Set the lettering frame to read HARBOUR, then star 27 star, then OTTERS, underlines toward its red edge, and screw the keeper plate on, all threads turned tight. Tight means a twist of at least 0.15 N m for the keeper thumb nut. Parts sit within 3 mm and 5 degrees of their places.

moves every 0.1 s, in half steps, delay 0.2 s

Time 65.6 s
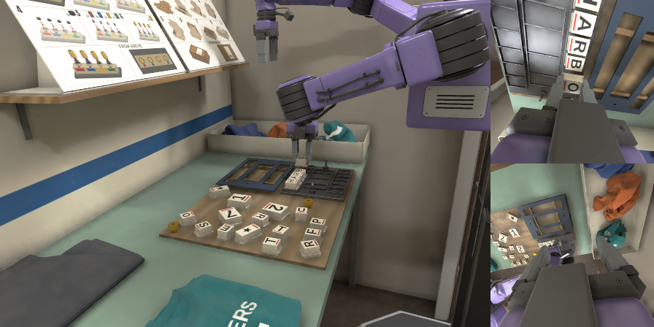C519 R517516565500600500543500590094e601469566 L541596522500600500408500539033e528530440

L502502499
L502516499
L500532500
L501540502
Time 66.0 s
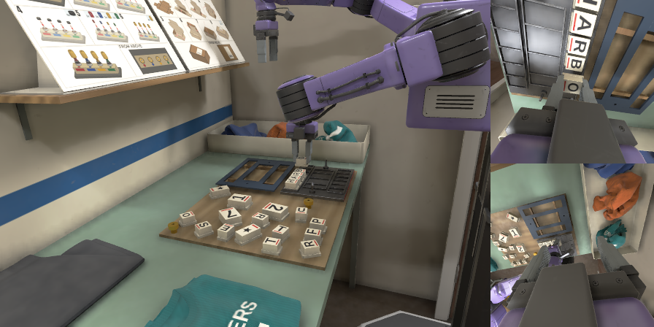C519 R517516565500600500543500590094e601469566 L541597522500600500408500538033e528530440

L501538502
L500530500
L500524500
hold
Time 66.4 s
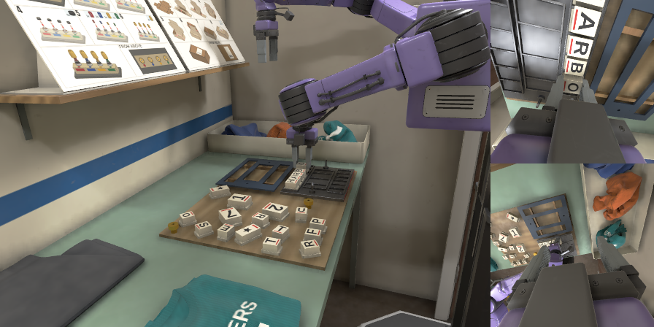C519 R517516565500600500543500590094e601469566 L541603522500600500408500538033e530533441

hold
hold
hold
L500502500500500500510
L500502500500500500509
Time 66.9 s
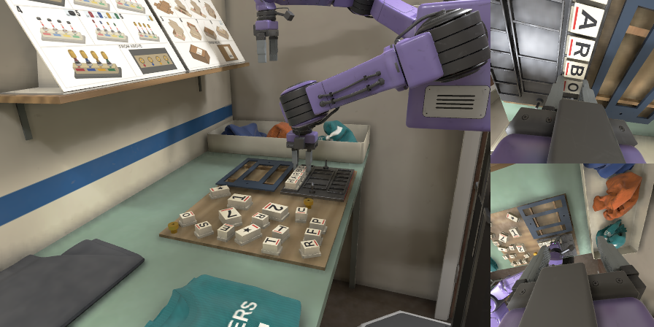C519 R517516565500600500543500590094e601469566 L541604522500600500408500538033e530533441

hold
hold
L502494499
L502474499e496496495
L499456498
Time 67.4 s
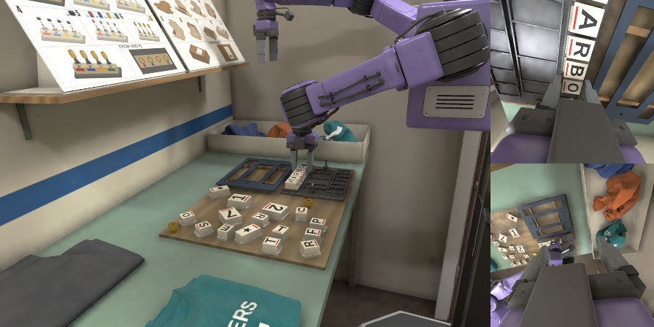C519 R517516565500600500543500590094e601469566 L541605522500600500408500538042e530533441

L498454488500494500500
L494464474500484500500
L492478447500464500500
L486486420500446500500e460488425
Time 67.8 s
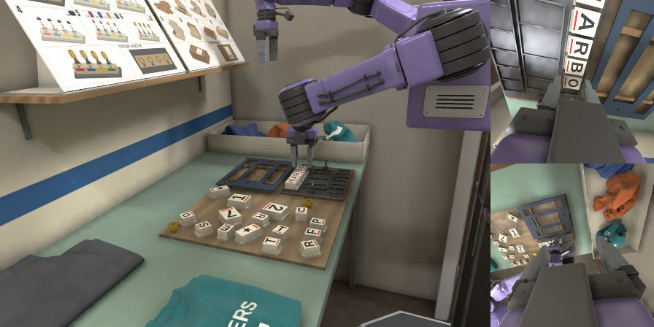C519 R517516565500600500543500590094e601469566 L541599521500600500407500537042e528531439

L483492389500426500500e453488396
L480498364500410500500e454486374
L478500348499398498500e459478359
L476500342499394498500e471478353
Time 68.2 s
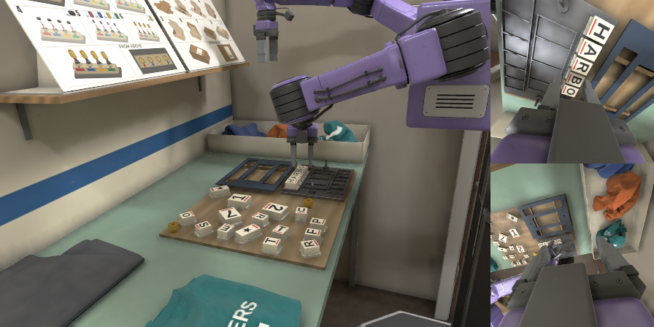C519 R517516565500600500543500590094e601469566 L539597509500600501400499508042e521529424

L477500341499392498500e484476348
L477500341497392499500e497476347
L477500341497392499500e510474344
L477502341497394499500e524470345
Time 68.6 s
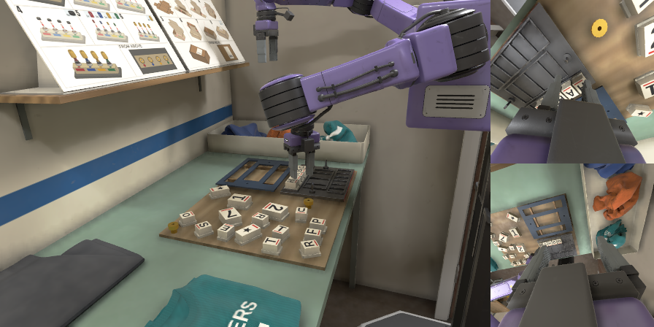C519 R517516565500600500543500590094e601469566 L535596484499600501412500453042e517525400

L481506355497402499500e533472359
L483510374499414498500e542482376
L487518404499434498500e537490413
L491524433497454499500
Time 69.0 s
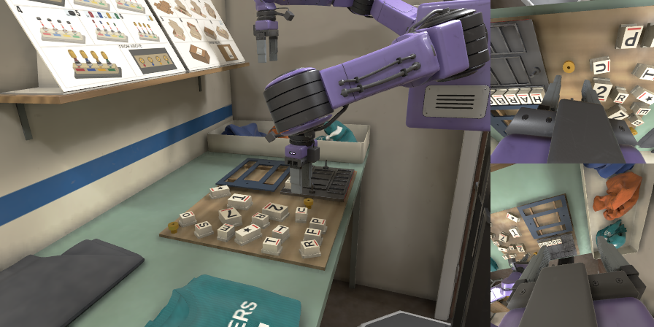C519 R517516565500600500543500590094e601469566 L531597461499600501451500413042e521521377

L496520463
L497512482
L500504494500496500500
hold
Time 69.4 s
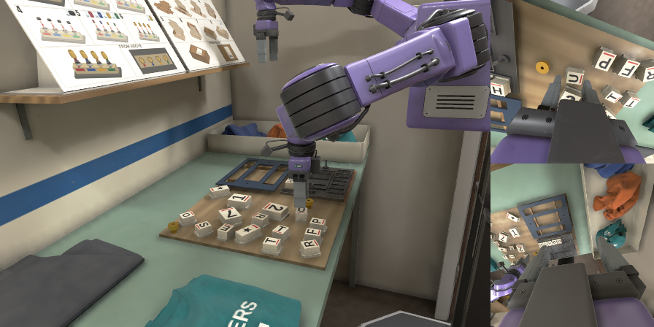C519 R517516565500600500543500590094e601469566 L530600450500600500473500404042e525521370

hold
hold
L500518500
L500536500
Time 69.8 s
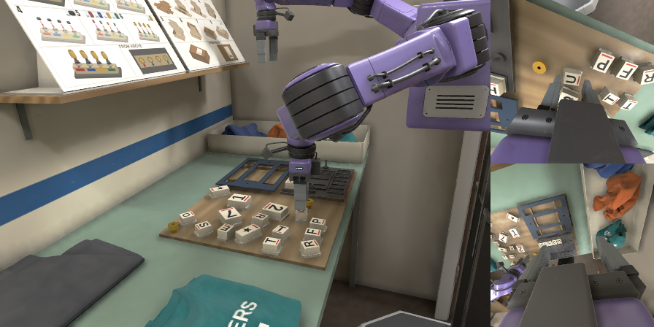C519 R517516565500600500543500590094e601469566 L530600450500600500475500403042e525521369

L500544500
L500538500
L500524500
hold
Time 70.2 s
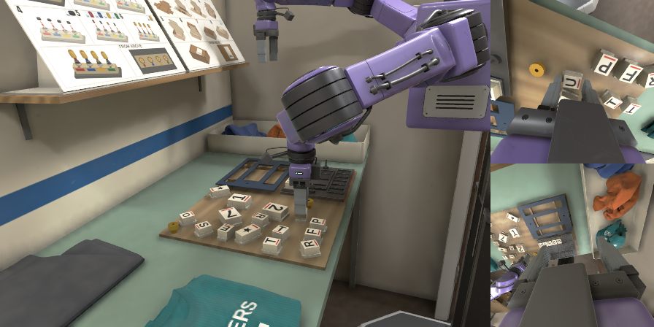C519 R517516565500600500543500590094e601469566 L530605450500600500475500403042e525523371

hold
hold
hold
L500500500500500500482
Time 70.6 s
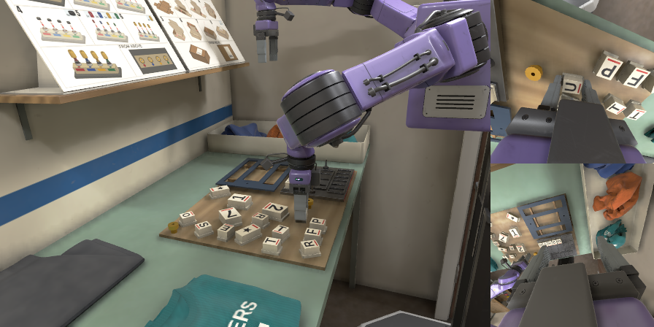C519 R517516565500600500543500590094e601469566 L530607450500600500474500403042e525523371

hold
hold
hold
L500488500
L500470500
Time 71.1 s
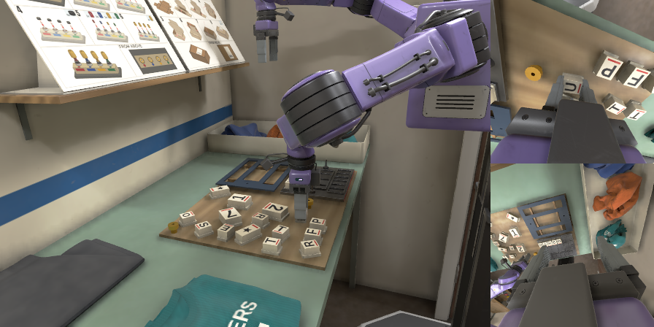C519 R517516565500600500543500590094e601469566 L530607450500600500475500403033e525523371

L500452500e502484489
L500440500e502480489
L502442506500496500500e499480496
L503450518500490500500e492486512
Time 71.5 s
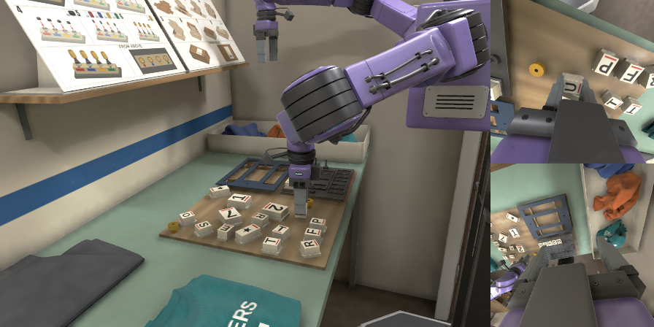C519 R517516565500600500543500590094e601469566 L530601450500600500474500403033e525521370

L508464542499478498500
L513476572499464498500
L518486607500446500500e457508611
L525492636500432500500e456512641
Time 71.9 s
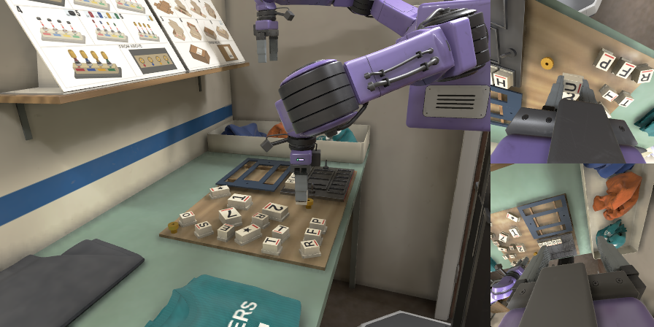C519 R517516565500600500543500590094e601469566 L531595455500600500484500401033e522519374

L531496657500420500500e465514664
L532498668500414500500e478510676
L535498673501412502500e494504678
L535498673503410501500e511504674
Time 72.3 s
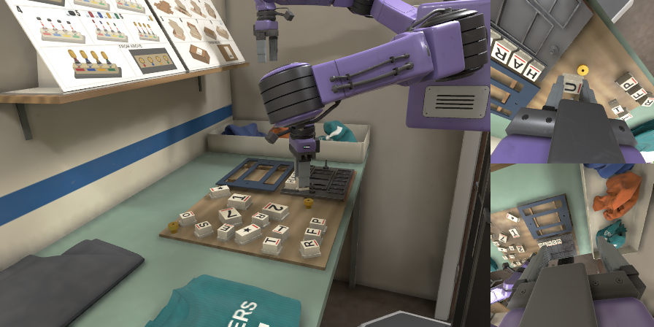C519 R517516565500600500543500590094e601469566 L534594478500600499524499403033e516521398

L535498675503410501500e528500672
L533498674503410501500e544502665
L532500666503416501500e556498656
L528502650503424501500e565500640
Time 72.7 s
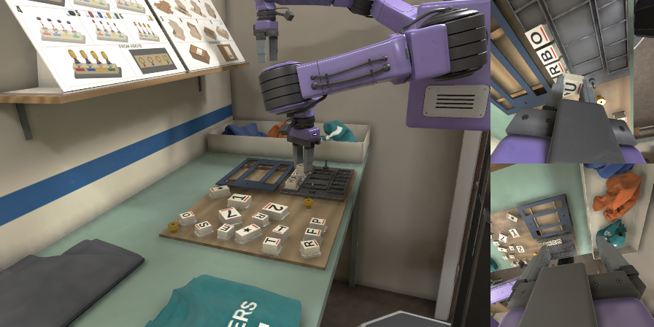C519 R517516565500600500543500590094e601469566 L540594505500600499567499426033e519521426

L523508622503438501500e562502611
L517512588503454501500e553510576
L510512554503470501500e536508548
hold
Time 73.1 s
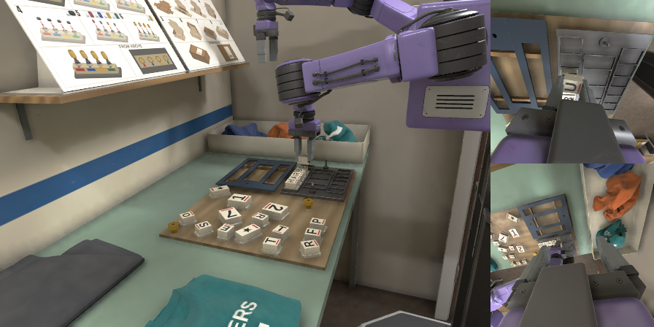C519 R517516566500600500543500590094e601469566 L544595526500600499589499455033e529522446

hold
L499502503
hold
hold
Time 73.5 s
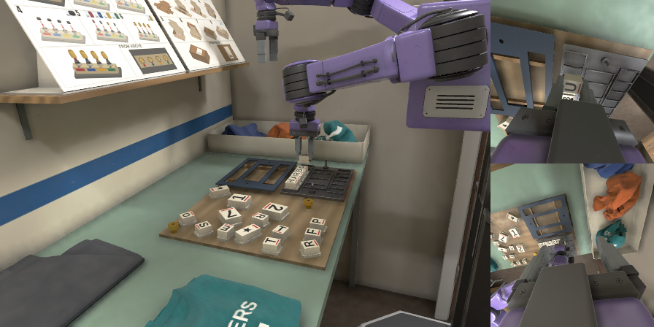C519 R517516565500600500543500590094e601469566 L544596529500600500592500461033e531522449

L500516500
L500532500500498500500
L500542500
L500540500
L499532498
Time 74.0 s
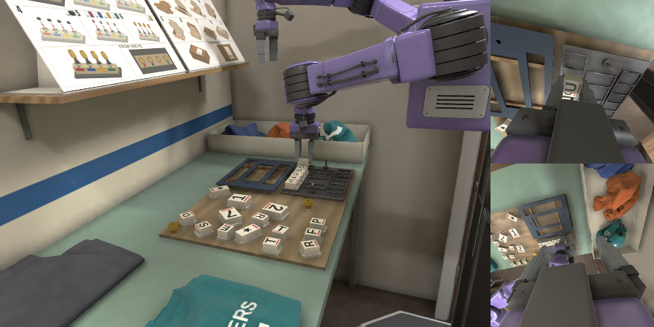C519 R517516565500600500543500590094e601469566 L544600529500600500592500462033e532524449

L499524498
hold
hold
hold
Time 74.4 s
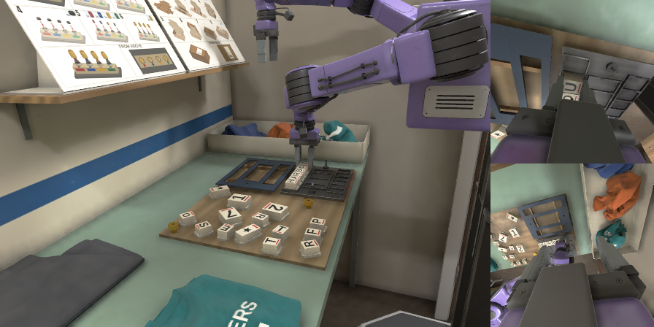C519 R517516565500600500543500590094e601469566 L544604529500600500592500462033e533526450

hold
L500502500500500500510
L500502500500500500509e502506499
Le502506499
hold
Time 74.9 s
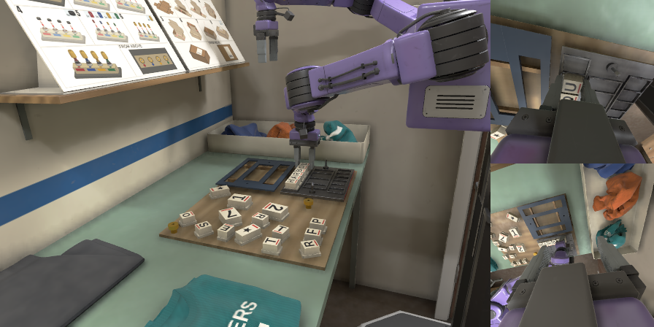C519 R517516565500600500543500590094e601469566 L544605529500600500592500462042e533526449

L500486500
L500464500
L500452494e484476491
L497458482500498500500e478478481
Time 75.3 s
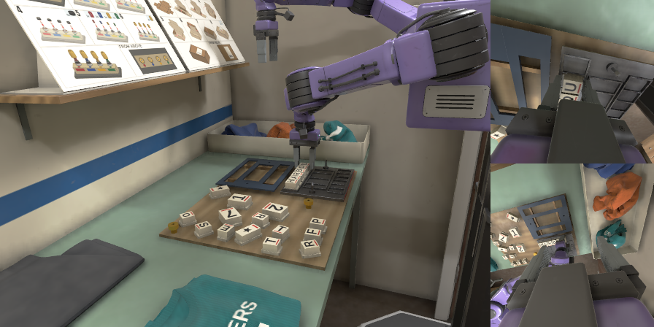C519 R517516565500600500543500590094e601469566 L544603529500600500592500462042e533526449

L494470457499494498500e466484462
L492482428499490498500e453488434
L486490396500486500500e441482409
L482496365500482500500e436484379
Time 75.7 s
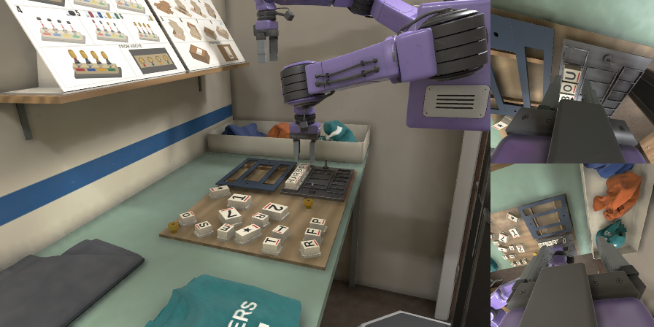C519 R517516566500600500543500590094e601469566 L543597524500600500593500464042e528522444

L480498343500480500500e439478365
L480498332499478498500e448480349
L481500327497478499500e461478344
L481500327497478499500e476480338
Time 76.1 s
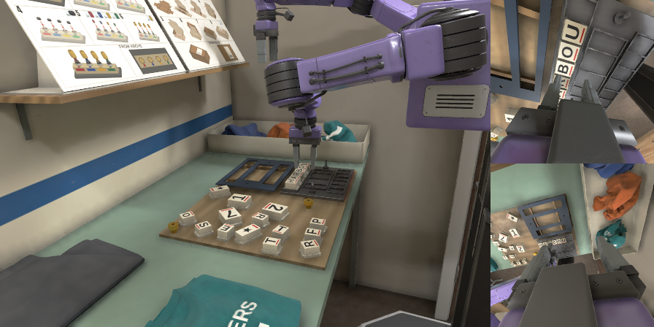C519 R517516565500600500543500590094e601469566 L540596502499600501596501474042e518519424

L481500327497478499500e492482336
L481500327497476499500e508484327
L480502326497476499500e527484325
L480502326497476499500e546482324
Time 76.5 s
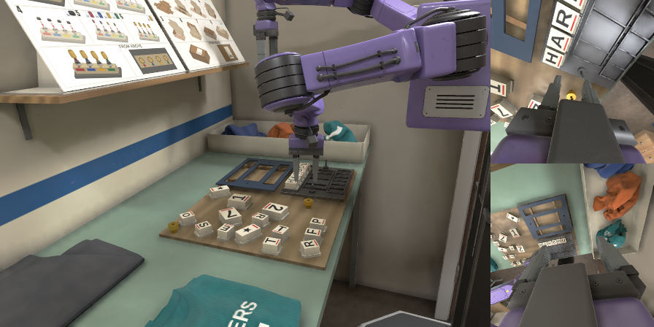C519 R517516565500600500543500590094e601469566 L537596475500600501599501486042e515517397

L481500327497476499500e566482322
L481500327497478499500e589482324
L481500327497478499500
L479500328498478501500
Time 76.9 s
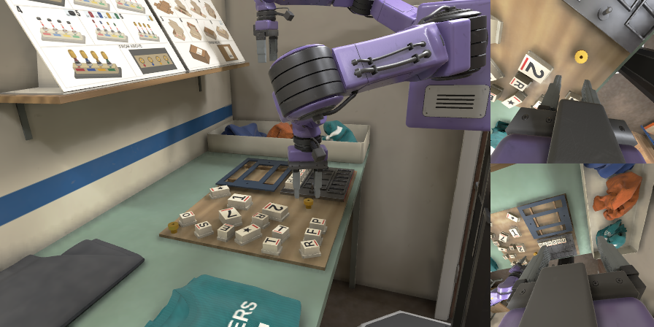C519 R517516565500600500543500590094e601469566 L533596448500600501600500499042e524514369

L480504336498478501500
L484508352498480501500
L488516380498484501500
L490522414497488499500
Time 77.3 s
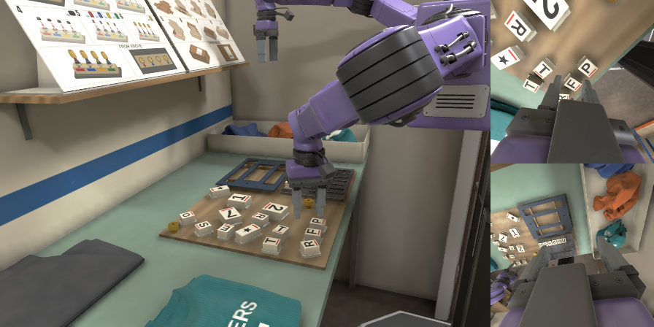C519 R517516565500600500543500590094e601469566 L530597422500600501599500510042e545510346

L494522445497492499500
L495516470
L497508486500498500500
L500504494
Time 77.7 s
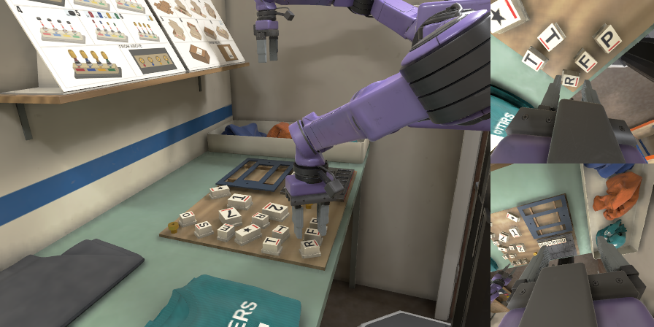C519 R517516565500600500543500590094e601469566 L529600411500600500599500516042e555509340

hold
hold
hold
L500518500
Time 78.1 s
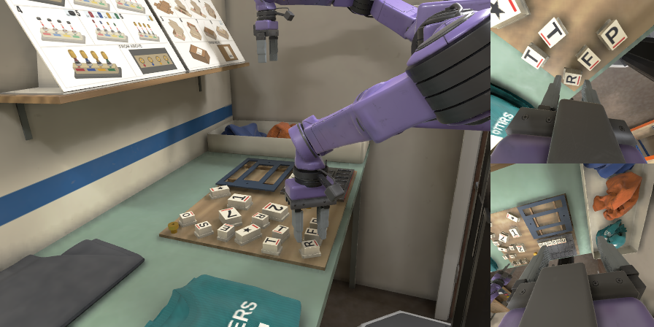C519 R517516565500600500543500590094e601469566 L529600410500600500599500516042e555509339

L500534500
L500542500
L500536500
L500524500
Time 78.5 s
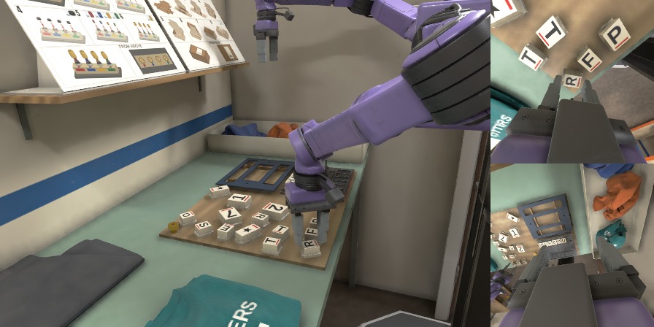C519 R517516565500600500543500590094e601469566 L529604410500600500599500516042e553510340

hold
hold
hold
hold
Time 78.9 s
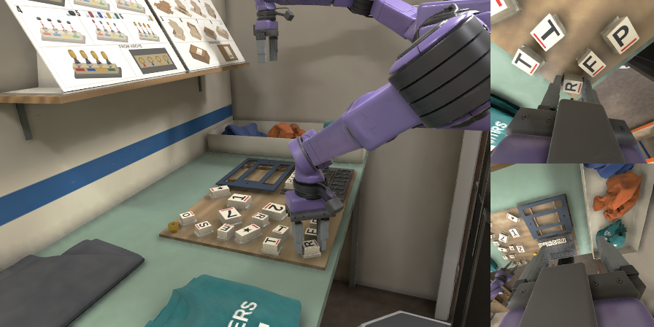C519 R517516565500600500543500590094e601469566 L529607410500600500599500516042e552510341

L500500500500500500482
hold
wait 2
L500488500
L500470500
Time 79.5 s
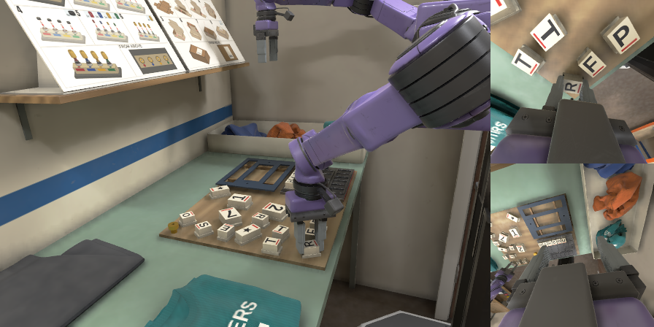C519 R517516565500600500543500590094e601469566 L529607410500600500599500516033e552510341

L500452500
L501440502
L503442507
L503452520500502500500
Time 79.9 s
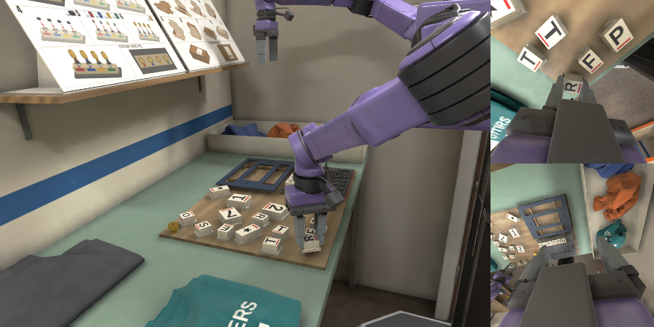C519 R517516565500600500543500590094e601469566 L528601410500600500599500516033e555509340

L506466543500506500500
L510476576500510500500
L515484610500514500500
L521492642500518500500e362518609
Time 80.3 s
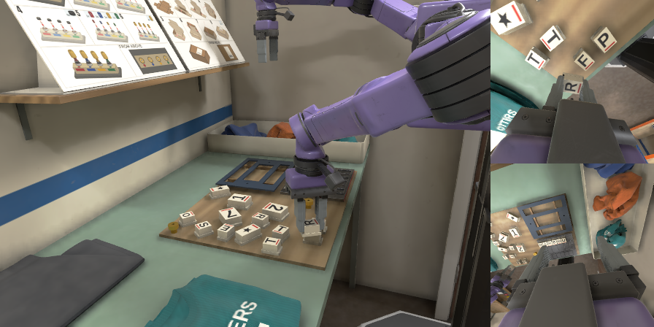C519 R517516565500600500543500590094e601469566 L529595416500600500599500514033e552509341

L525496666500522500500e352524643
L530498677500522500500
L532498683502522499500
L530498683502522499500e404516691
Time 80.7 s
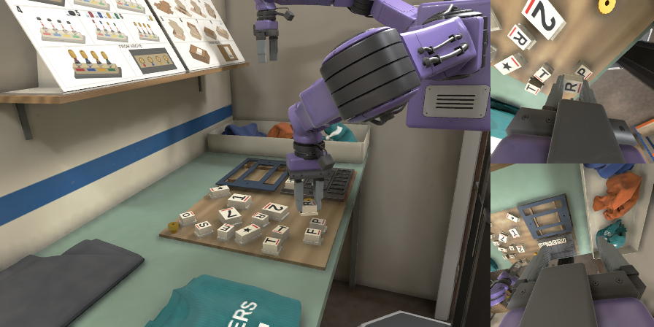C519 R517516565500600500543500590094e601469566 L532594439500600499600500503033e530512360

L530498683502524499500e430518692
L530498683502524499500e455522689
L530498683503524501500e477516689
L530500683503522501500e496520679
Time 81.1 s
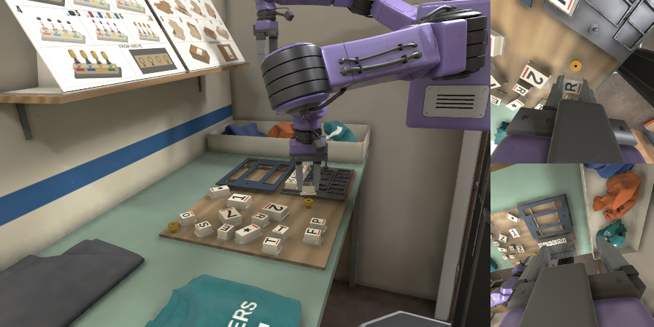C519 R517516565500600500543500590094e601469566 L537594468500600499600500490033e516515391

L530500683504522500500e515516677
L530500683504524499500e531518670
L528498684502524499500e550520667
L527498682503524501500e566524661
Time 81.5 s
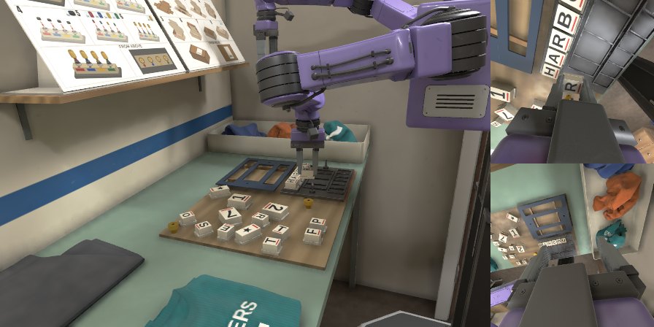C519 R517516565500600500543500590094e601469566 L541594497500600499598500478033e517517420

L526500674503522501500e580522651
L524504656503520501500e587522631
L519508626504516500500e581522604
L513512589504512500500
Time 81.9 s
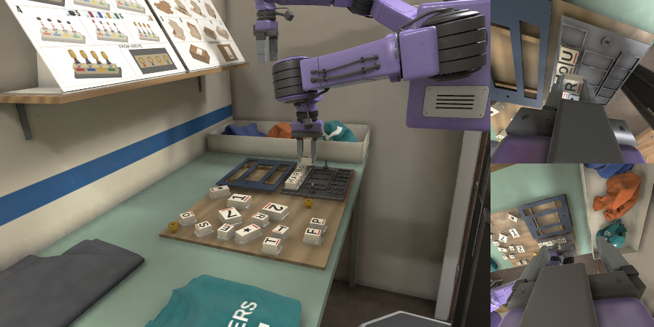C519 R517516565500600500543500590094e601469566 L545594525500600498594499466033e528521445

L506512555
hold
hold
L497502503500500500500
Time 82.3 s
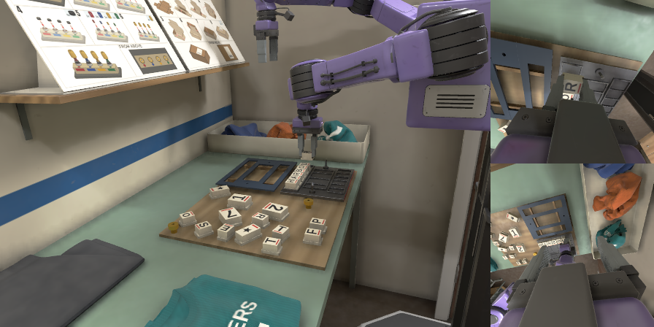C519 R517516565500600500543500590094e601469566 L548596536500600500592500461033e537523455

hold
hold
hold
L500518500
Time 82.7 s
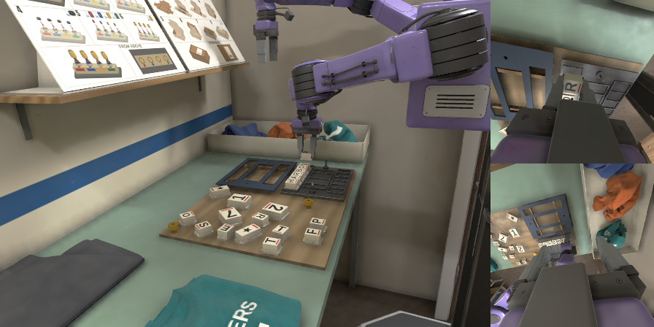C519 R517516565500600500543500590094e601469566 L547596537500600500592500461033e538523455

L499532498500498500500
L499542498
L500538500
L500532500
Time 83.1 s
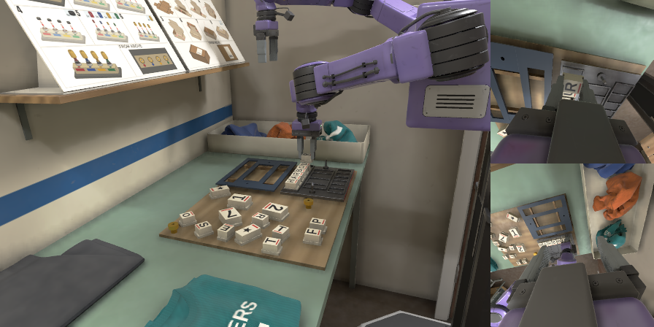C519 R517516565500600500543500590094e601469566 L547600537500600500592500462033e539525456

L500524500
hold
L500506500
hold
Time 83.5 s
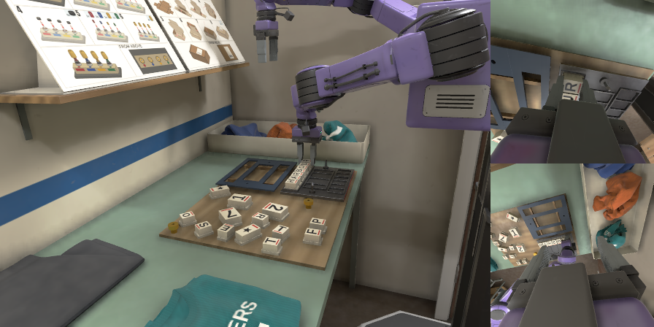C519 R517516565500600500543500590094e601469566 L547604537500600500593500462033e540527456

hold
L500502500500500500510
L500502500500500500509
hold
hold
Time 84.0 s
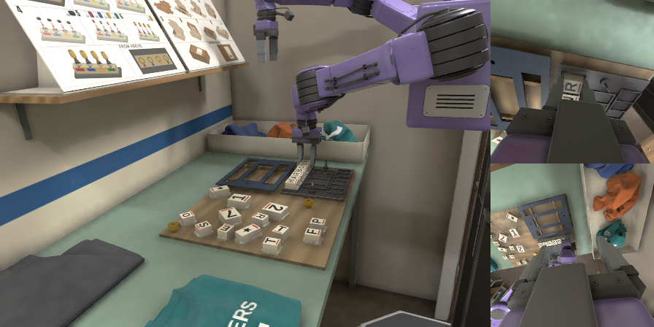C519 R517516565500600500543500590094e601469566 L547604537500600500593500462042e540527456

L500486500e497500497
L499464498e489492494
L494452496500504500500
L483458489500514500500
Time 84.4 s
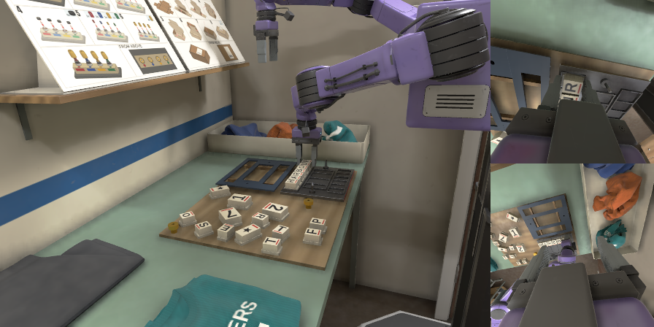C519 R517516565500600500543500590094e601469566 L547604537500600500592500462042e539527456

L461470476500536500500
L433484459498562501500
L400490440498590501500e448502438
L372496423500614500500e442512422
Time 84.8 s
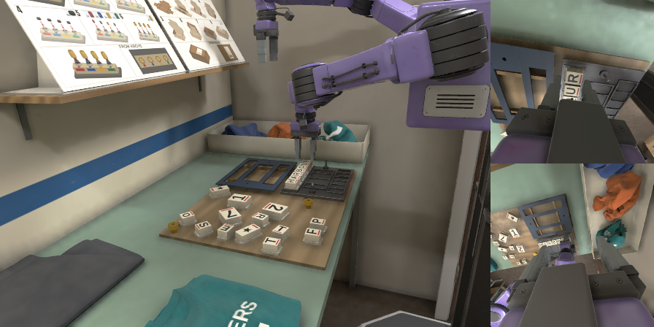C519 R517516565500600500543500590094e601469566 L544598535500600500588500452042e535524452

L354498411499632498500e443516408
L342500402500642500500e449516406
L340500401500648500500e458514413
L340500401500650500500e467512420
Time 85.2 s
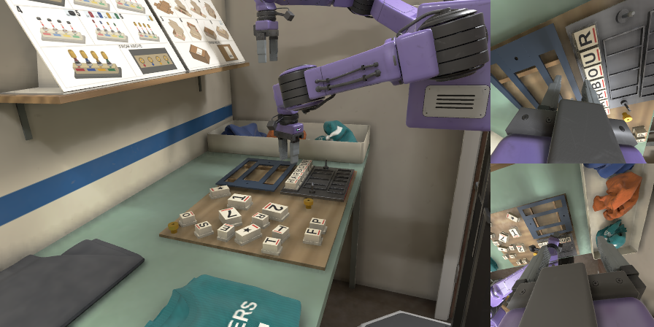C519 R517516565500600500543500590094e601469566 L524597523500600500544500410042e526526439

L338500402500650500500e476510432
L338500402501650502500e480506443
L346502405501642502500e487506460
L362508414501628502500e493504475
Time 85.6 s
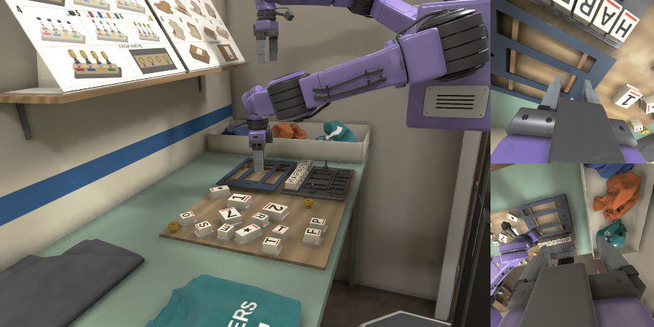C519 R517516565500600500543500590094e601469566 L499597508501600500465500406042e521528427

L390514431501604502500e498508490
L419522450501576502500
L450522470501548502500
L475514484498526501500
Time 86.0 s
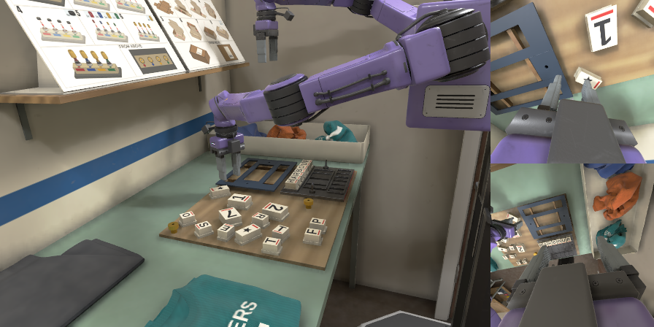C519 R517516565500600500543500590094e601469566 L477598495500600500414500448042e521529424

hold
hold
L500500500
hold
